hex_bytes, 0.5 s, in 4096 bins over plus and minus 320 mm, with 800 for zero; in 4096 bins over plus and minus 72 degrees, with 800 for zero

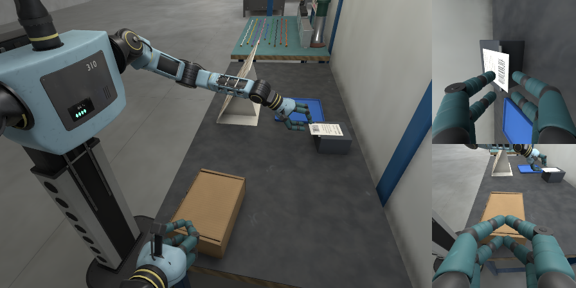R -97 461 289, 23 42 88, 97 0 -25, 0, tips 19 -5 131, 19 8 130, -19 4 130, -19 -9 130. L 316 536 795, 81 57 -13, -57 82 9, 24, tips 18 20 131, 19 -20 131, -19 -20 131, -19 20 131. Base. Camera 1435, -4 62 79, 100 6 0

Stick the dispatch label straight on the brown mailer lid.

800800800800800800FE98008008008008008008008008008008008008007FB895800800800E188007E17FD80081D7FC8008227FE8007DE7FE800800800
